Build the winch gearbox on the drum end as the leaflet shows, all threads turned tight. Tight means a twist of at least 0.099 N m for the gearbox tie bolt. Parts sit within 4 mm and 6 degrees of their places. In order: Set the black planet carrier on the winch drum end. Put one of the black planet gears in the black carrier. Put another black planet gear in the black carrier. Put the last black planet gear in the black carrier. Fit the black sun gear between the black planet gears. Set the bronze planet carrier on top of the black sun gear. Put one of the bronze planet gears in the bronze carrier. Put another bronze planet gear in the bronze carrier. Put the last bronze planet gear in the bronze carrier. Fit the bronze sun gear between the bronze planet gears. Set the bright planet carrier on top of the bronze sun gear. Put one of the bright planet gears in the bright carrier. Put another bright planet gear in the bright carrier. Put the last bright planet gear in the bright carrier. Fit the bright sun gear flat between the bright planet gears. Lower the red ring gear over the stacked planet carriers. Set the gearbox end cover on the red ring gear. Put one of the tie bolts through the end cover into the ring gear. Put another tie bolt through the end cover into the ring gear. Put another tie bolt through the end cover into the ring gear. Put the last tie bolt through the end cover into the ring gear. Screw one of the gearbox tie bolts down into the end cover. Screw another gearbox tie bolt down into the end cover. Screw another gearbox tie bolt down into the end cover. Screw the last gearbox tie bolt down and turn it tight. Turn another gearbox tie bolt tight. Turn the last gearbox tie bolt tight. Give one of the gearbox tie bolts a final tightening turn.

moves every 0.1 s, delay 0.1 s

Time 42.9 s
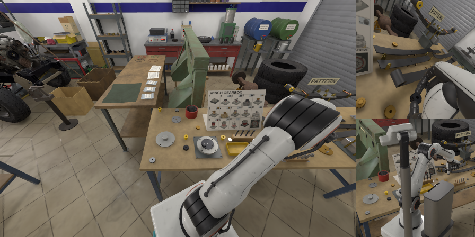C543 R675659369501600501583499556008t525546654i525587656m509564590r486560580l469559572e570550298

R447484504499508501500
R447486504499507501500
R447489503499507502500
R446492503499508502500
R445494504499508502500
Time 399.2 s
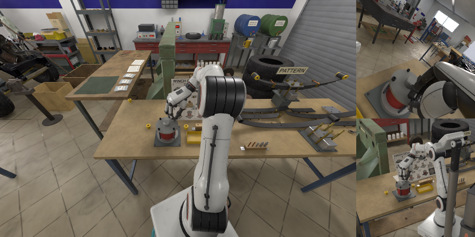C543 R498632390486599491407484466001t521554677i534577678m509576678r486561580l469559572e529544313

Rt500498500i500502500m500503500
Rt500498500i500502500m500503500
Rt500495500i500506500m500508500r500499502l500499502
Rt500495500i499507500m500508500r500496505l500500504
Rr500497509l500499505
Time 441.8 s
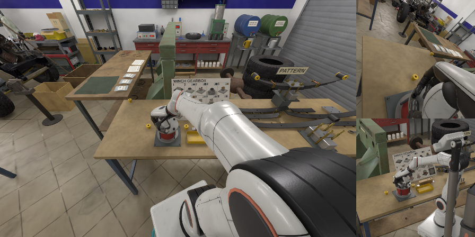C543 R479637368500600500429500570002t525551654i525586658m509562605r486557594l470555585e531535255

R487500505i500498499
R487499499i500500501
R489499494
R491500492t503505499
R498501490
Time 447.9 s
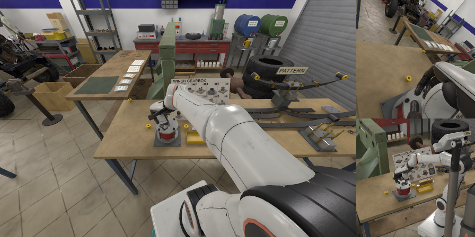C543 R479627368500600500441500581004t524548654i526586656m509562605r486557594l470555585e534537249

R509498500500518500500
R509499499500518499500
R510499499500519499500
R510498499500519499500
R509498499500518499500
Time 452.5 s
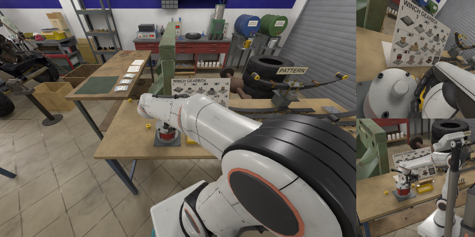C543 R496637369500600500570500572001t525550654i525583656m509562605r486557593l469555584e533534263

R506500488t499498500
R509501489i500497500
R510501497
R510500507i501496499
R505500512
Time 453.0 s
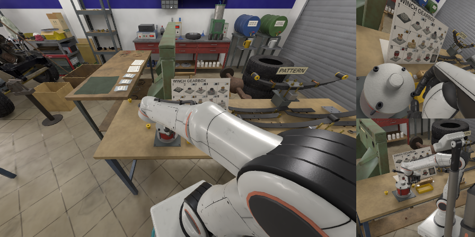C543 R499637365500600500570500572002t525550654i525584657m509562605r486557593l469555584e536535259

R500500513i500499500
R495499512i500501500
R492500511
R490500503t505507499
R491500493t503508498
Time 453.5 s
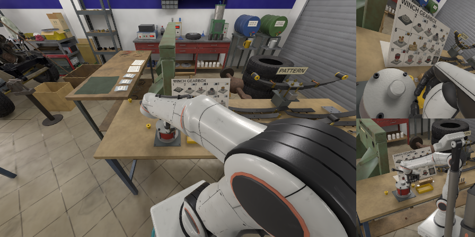C543 R499637370500600500570500572007t522544656i526583656m509562605r486557593l469555584e533534263

R496499487t502506499
R502500487t499500500
R506500489
R508501489t499498500i500497499
R510501497i500495499
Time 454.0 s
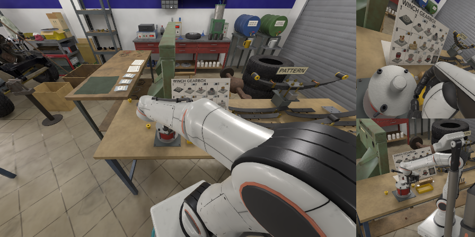C543 R497636365500600500570499572002t525551654i526587658m509562605r486557593l469555584e535535260

R510500508t500499500i500495499
R505500513
R499500513i499500500
R495499512i500501500
R492500511
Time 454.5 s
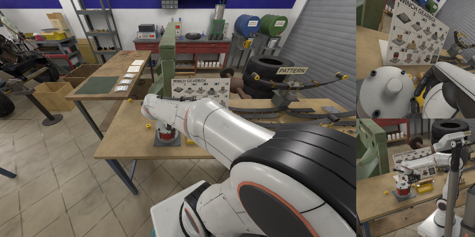C543 R500637368500600499570500572004t521546655i526582656m509562605r486557593l469555584e534534261

R490500503t505507498
R491500493t504508498
R496500487t502505499
R502500487t499500500
R506500488
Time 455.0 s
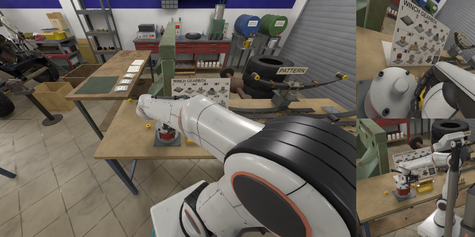C543 R496637368500600500570499572000t526552654i526584657m509562605r486557593l469555584e534534263

R509501489t499498500
R510501497i500495499
R510500508
R505500513
R499500513i500500499
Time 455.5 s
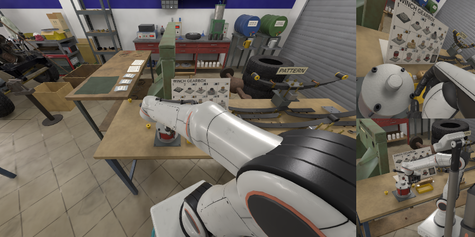C543 R500637366500600500570500572001t525550654i525583657m509562605r486557593l469555584e535535259

R494500512t501501500i500501500
R492500511t503504500
R491500503t504507499
R491500493t503508498
R496500487
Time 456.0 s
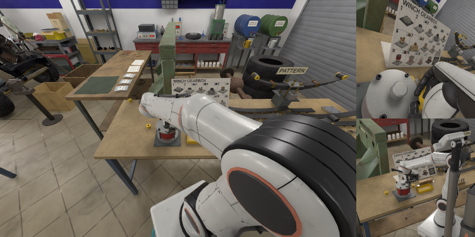C543 R498637371500600500570500572005t524546656i526583657m509562605r486557593l469556584e532534264

R502500487t500500499
R506500488t499498500
R508501489i500497499
R510501497
R510500508i501495499
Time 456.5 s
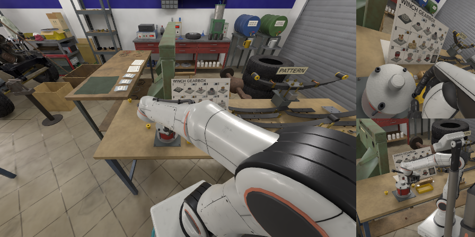C543 R498637364500600500570500572002t525550654i525587657m509562605r486557593l469555584e536535259

R505500513i500498499
R500500513
R495499512t501501500i500501500
R492500511
R490500503t505507499
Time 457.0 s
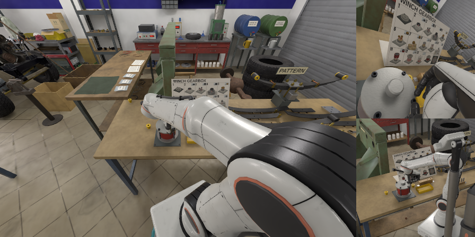C543 R500637369500600500570500572006t521545656i526583656m509562605r486557593l469555584e533534262

R491501493t504508498
R496500487t502506498
R502500487t499500500
R506500488
R507501488t499497501
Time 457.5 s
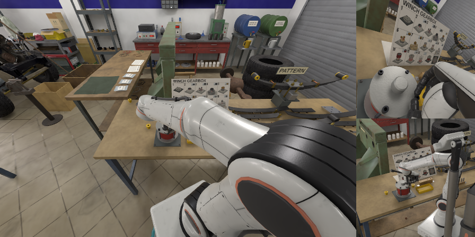C543 R497636367500600501570499572000t526552654i526586657m509562605r486557593l469555584e534534262

R505501492i500495499
Ri500495499
hold
Ri500496499
hold
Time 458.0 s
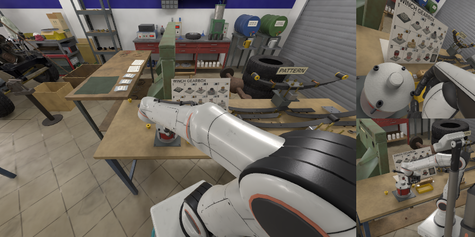C543 R499637364500600500570500571002t525550655i525585657m509562605r486557593l469555584e536535259

R501500501
R506500507
R508500512i500497499
R503500513i500499499
R497499512i500501500
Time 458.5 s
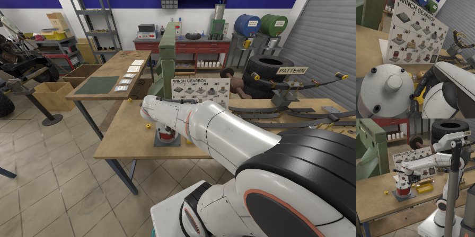C543 R501637366500600500570500572001t525549655i526582656m509562605r486557593l469555584e535535259

R494499512t501503499i500502500
R492500509
R491500499t503508497
R492500490t502507497
R498500487t501503499
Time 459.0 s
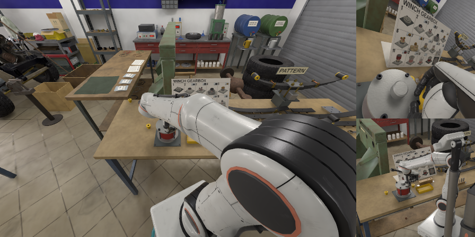C543 R497637370500600500570500572002t524549655i526583656m509562605r486557593l469556584e532534264

R503500488t500499501
R507500488t499498501
R509501491
R510501500i500495499
R509500509i500496499
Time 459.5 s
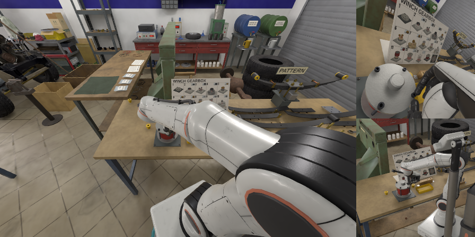C543 R499637364500600500570500572002t524550654i525586657m509562605r486557593l469555584e536535259

R504500513
R498500513i500501500
R494499512
R492500509t504504499
R490500500t505507498
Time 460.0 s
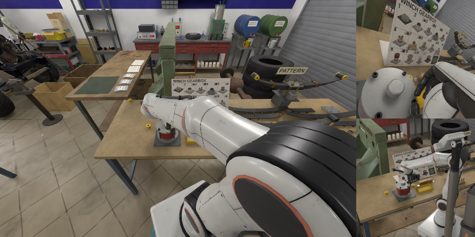C543 R499637370500600500570500572007t521544656i526584656m509562605r486557593l469555584e533534263

R492500491t504508498
R497499487t501504499
R503500487t499500500
R507501488t498498500i500497499
R509501492
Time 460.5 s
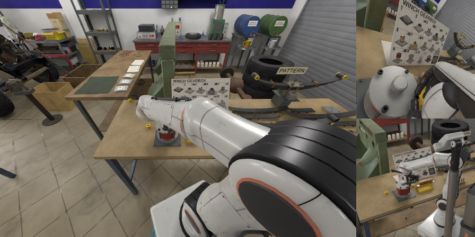C543 R497636366500600501570499572001t526552654i525587658m509562605r486557593l469555584e535534261

R510500501i501495499
R509500509i501496499
R504500513i500499500
R498500513
R494499512t502502500
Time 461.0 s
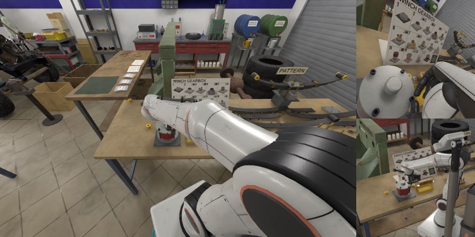C543 R501637368500600499570500572003t523548655i526582656m509562605r486557593l469555584e534535260

R491500508
R490500500t505507499i500501500
R492501491t503507498
R498500487t501503499
R503500487t499499500
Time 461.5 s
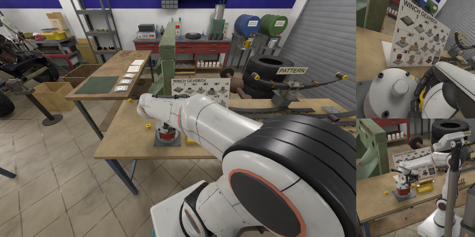C543 R496637369500600500570500572001t525551655i526583657m509562605r486557593l469555584e533534263

R507500488
R509501491i500496499
R510501501i500495498
R509500510i500496499
R504500513
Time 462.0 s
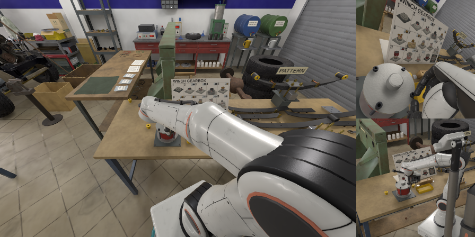C543 R499637365500600500570500572002t525550655i525585657m509562605r486557593l469555584e536535259

R498499512i500500501
R494499512i500501500
R491500509t504505499
R490501500t504507498
R492501491t503507498
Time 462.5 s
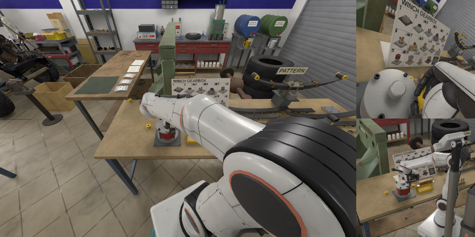C543 R498636370500600500570500572006t523545656i526583657m509562605r486557593l469555584e532534264

R498500487t501503499
R503500487t500499500
R507500487t499498500
R509500491i500496499
R510501501
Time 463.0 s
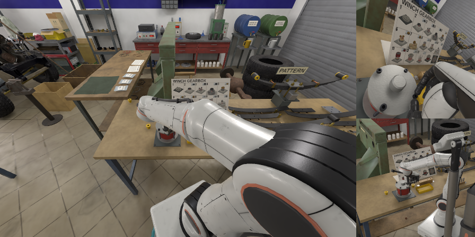C543 R498637365500600500570500572003t525550654i525587658m509562605r486557593l469555584e535535260

R509500510i500496499
R504500513i500499500
R498500513
R494500512t501503500i500501500
R492500508t503505499
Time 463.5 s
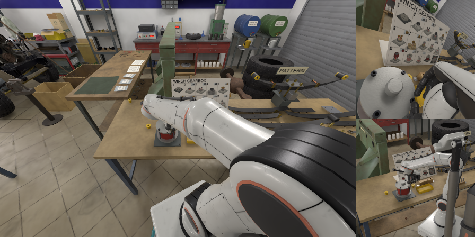C543 R500637369500600499570500572005t522546655i525583657m509562605r486557593l469555584e534534262

R490500499t504507499
R492500491t503507498
R498500487t501503499
R503500488t499500500
R506500488t499498500i500498499
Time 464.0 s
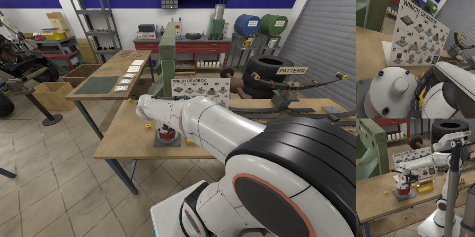C543 R496637367501600500570499572001t526552654i525586657m509562605r486557593l469555584e534534262

R509501491i500496499
R511501501
R509500510i501496499
R503500513
R497499513i500501500
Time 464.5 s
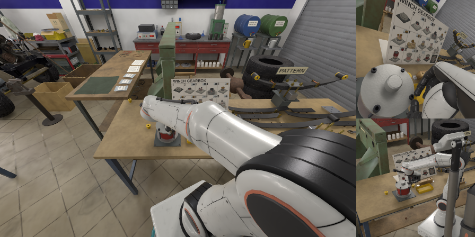C543 R501637366500600500570500572001t525550654i526583656m509562605r486557593l469555584e535535259

R494499512
R492500508t502505499
R491501499t503507499
R492500491t503507498
R498499487t501503499
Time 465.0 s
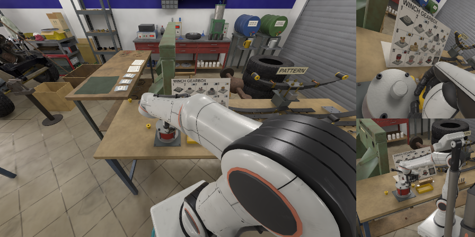C543 R497637370500600500570500572003t524549655i526584657m509562605r486557593l469555584e532534264

R503500488t500499500
R506501488i500498499
R507501489i500496499
Rt499499500i500495499
Ri500495499
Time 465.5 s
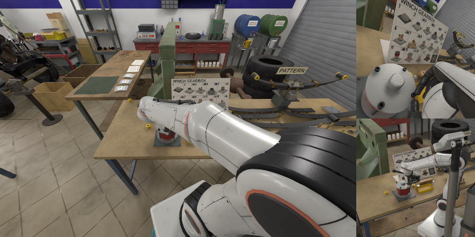C543 R498637364500600500570500572002t525550654i525586657m509562605r486557593l469555584e536535259

hold
hold
R505500505i501496498
R509500511
R505500514i500498499
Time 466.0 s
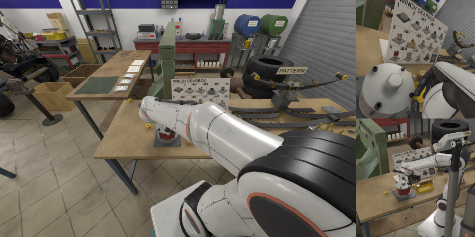C543 R500637365500600500570500572001t524550654i526582656m509562605r486557593l469555584e536535259

R499500513i499501501
R495499512i499502501
R493500510t503505499
R491500502i500501500
R490500493t504508498
